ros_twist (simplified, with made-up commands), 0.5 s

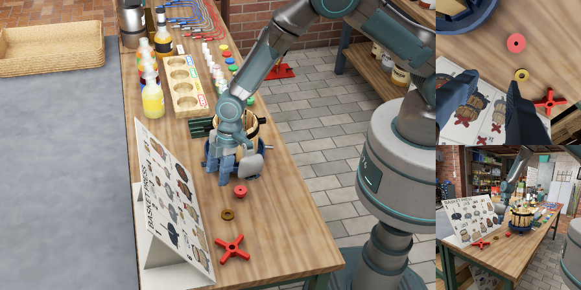R 607 11 106, 11 14 -98, -46 88 7, 50. Camera 700 940 1034, -7 -76 -65, -100 9 -1

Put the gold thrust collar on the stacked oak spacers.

twist: {linear: {x: -0.035, y: 0.117, z: -0.119}, angular: {x: 0.03, y: 0.06, z: 0.35}}
gripper: {position: 0.050}
